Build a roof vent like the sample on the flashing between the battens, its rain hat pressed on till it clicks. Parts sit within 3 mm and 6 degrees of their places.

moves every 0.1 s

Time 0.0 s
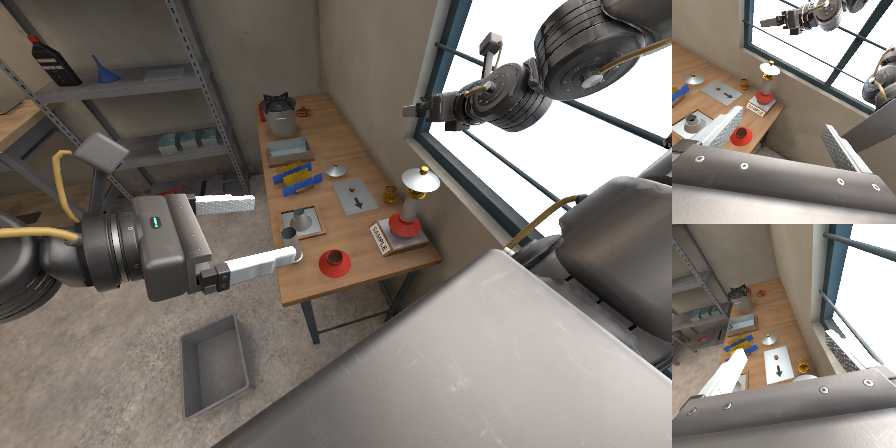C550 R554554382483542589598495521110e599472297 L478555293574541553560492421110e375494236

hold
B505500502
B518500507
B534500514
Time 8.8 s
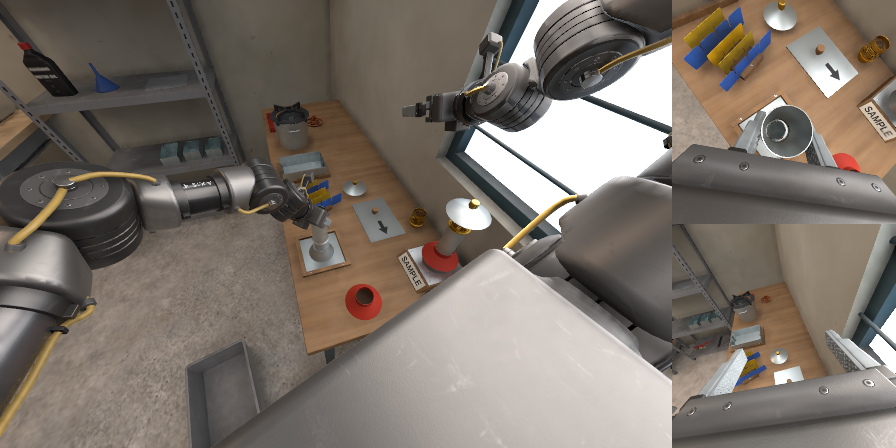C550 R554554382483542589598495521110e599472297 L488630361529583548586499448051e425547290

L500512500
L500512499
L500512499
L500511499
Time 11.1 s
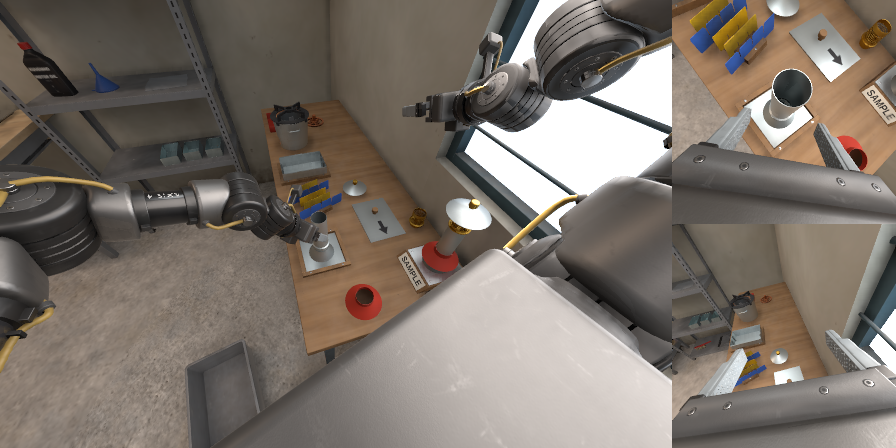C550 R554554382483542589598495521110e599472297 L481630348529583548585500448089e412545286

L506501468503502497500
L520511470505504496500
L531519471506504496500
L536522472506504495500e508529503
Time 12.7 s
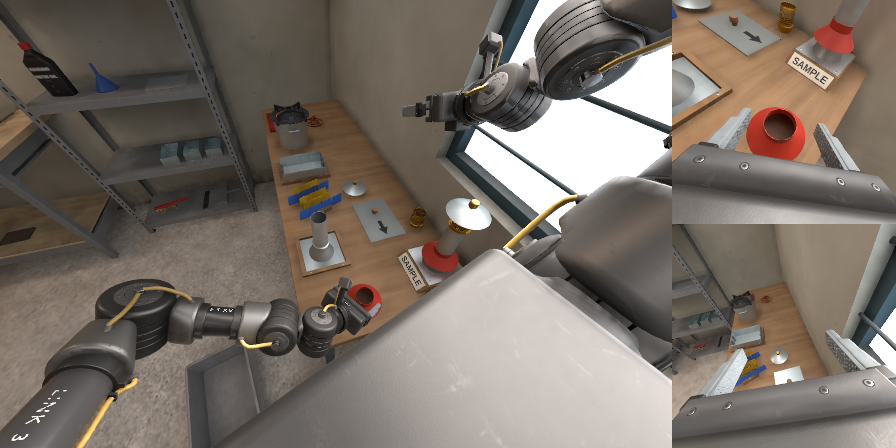C550 R554554382483542589598495521110e598472297 L520653311554559560574500433089e417594276

hold
L503508503
L506517507500500500485e508515493
L508520508e509518491
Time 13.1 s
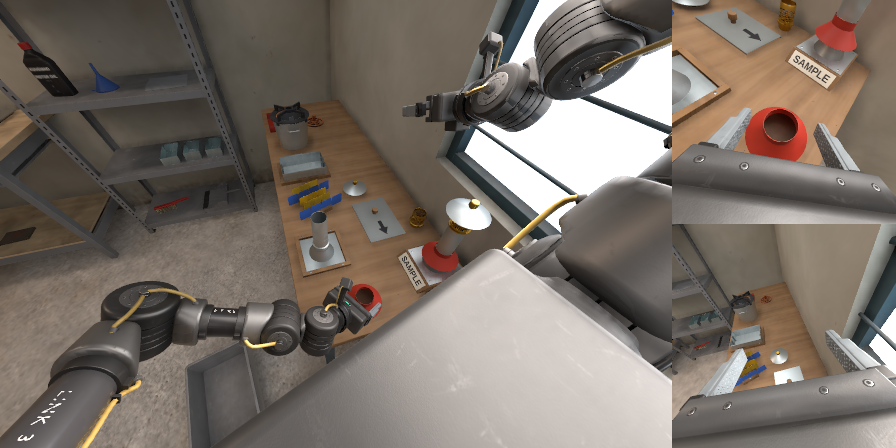C550 R554554382483542589598495521110e599472297 L521657313554559560574500433089e419597275

L506517507e507518490
L503510504
hold
hold
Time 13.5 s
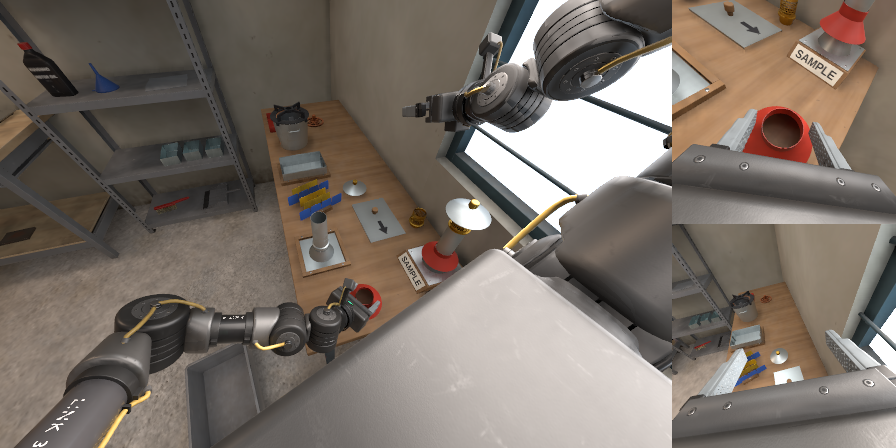C550 R554554382483543589598495521110e599472297 L523662314554559560574500433074e421602272

L500500499500500500476
hold
hold
hold
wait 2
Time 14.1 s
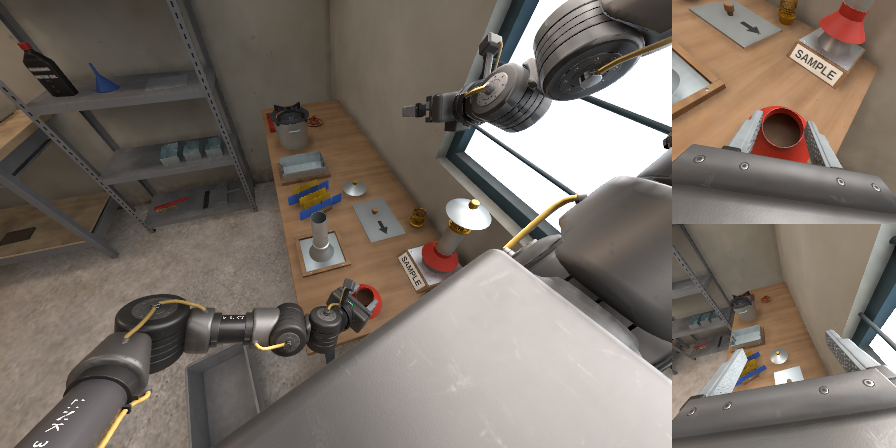C550 R554554382483542589598495521110e599472297 L523662314554559560574500433059e421602272

L500488501
L498474502500499500500
L493462509500497500500
L488455516500496500500
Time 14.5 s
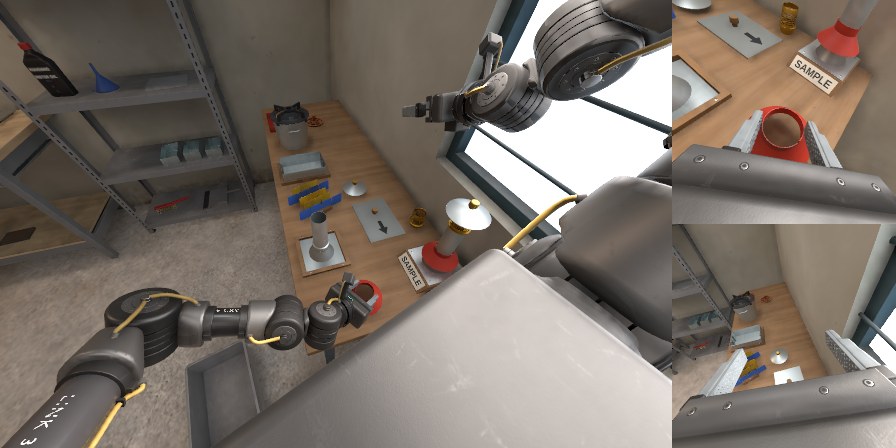C550 R554554382483542589598495521110e599472297 L521652316553559561575500434059e418597275

L484451521500495500500
L481449524500494500500
L481450525500493500500
L482451524500493500500
